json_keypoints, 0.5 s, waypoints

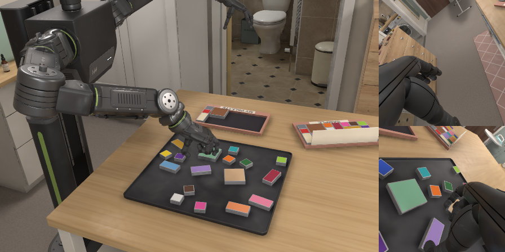R 513 -254 900, 0 0 -100, 96 28 0, 40, tips 13 3 98, 12 76 98, 5 36 62, -8 34 55, -18 33 50. L 538 359 1092, 0 0 -100, -98 -20 0, 81, tips 13 10 103, 18 -89 104, 3 -90 105, -11 -90 102, -24 -88 86. Base. Camera 704 -1089 1496, -22 83 -50, 97 23 -5
{"right": {"points": [512.5, -253.4, 1019.7, 483.8, -262.0, 899.7, 541.5, -245.3, 899.8], "thumb": [12.9, 3.3, 97.8], "index": [12.3, 75.6, 98.4], "middle": [5.1, 36.4, 62.4], "ring": [-8.2, 33.7, 55.1], "little": [-18.0, 32.8, 49.8]}, "left": {"points": [538.4, 358.2, 1212.1, 489.0, 348.5, 1092.1, 587.6, 368.8, 1092.1], "thumb": [12.7, 10.3, 103.3], "index": [17.7, -89.0, 104.3], "middle": [3.3, -89.5, 105.2], "ring": [-10.5, -90.1, 102.1], "little": [-23.7, -87.9, 85.7]}, "base": [0.0, 0.0, 0.000]}

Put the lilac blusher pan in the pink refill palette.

{"right": {"points": [512.7, -272.7, 1009.8, 484.2, -282.3, 889.8, 541.2, -263.3, 889.8], "thumb": [12.4, 3.2, 97.9], "index": [12.2, 75.7, 98.4], "middle": [5.1, 37.0, 62.7], "ring": [-8.2, 33.7, 55.2], "little": [-17.5, 32.9, 49.7]}, "left": {"points": [538.6, 358.4, 1211.8, 489.2, 348.8, 1091.8, 587.7, 369.2, 1091.8]}, "base": [-0.2, 0.0, 0.000]}
